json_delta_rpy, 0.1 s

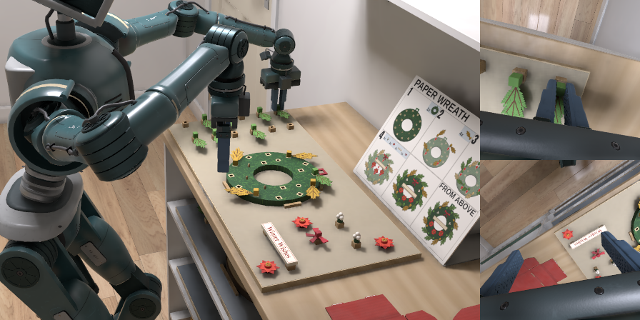R 363 -235 1150, 0 0 -100, 0 100 0, 110. L 516 526 885, -2 5 -100, 94 35 0, 12. Base. Camera 373 -1370 1778, 2 87 -50, 100 0 3

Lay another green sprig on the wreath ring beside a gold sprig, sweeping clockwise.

{"left": {"position": {"x": -0.1, "y": -0.1, "z": 4.3}}}
